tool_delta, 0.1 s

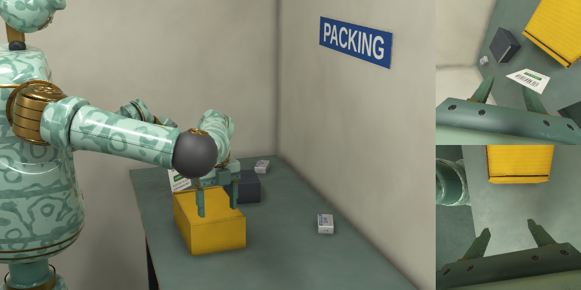R -14 601 1299, 0 100 0, 88 0 48, 80. L -137 583 1689, 55 71 44, -56 70 -43, 60. Base. Camera 782, -1 32 95, 100 2 0

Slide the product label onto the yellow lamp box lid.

R500501500 L500499500500500499500 B500500500
